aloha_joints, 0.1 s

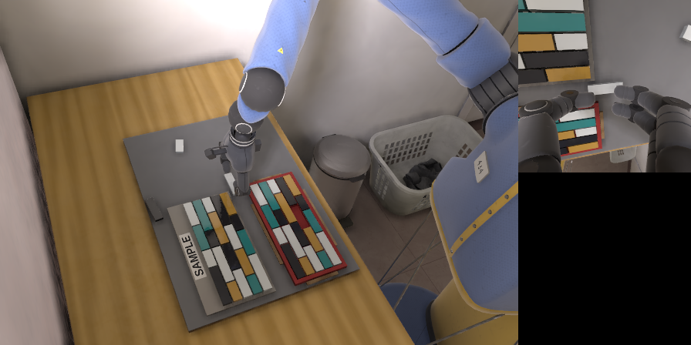R joints 122 27 -126 116 -69 13 -114, 693 -166 52, 4 -15 -99, 27 -95 16, 27, tips 0 -26 159, 15 23 161, -15 23 160. Torso joints 596. Base. Camera 742 637 1033, -9 -64 -76, -100 3 9
[2.128, 0.473, -2.192, 2.022, -1.210, 0.235, -1.984, 0.18, 0.000, -0.026, 0.159, 0.015, 0.023, 0.161, -0.015, 0.023, 0.160, 0.596, 0.000, 0.000, 0.000]

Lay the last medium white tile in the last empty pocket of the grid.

[2.116, 0.484, -2.177, 2.001, -1.227, 0.264, -1.856, 0.18, 0.000, -0.027, 0.158, 0.015, 0.022, 0.160, -0.015, 0.022, 0.161, 0.596, 0.000, 0.000, 0.000]
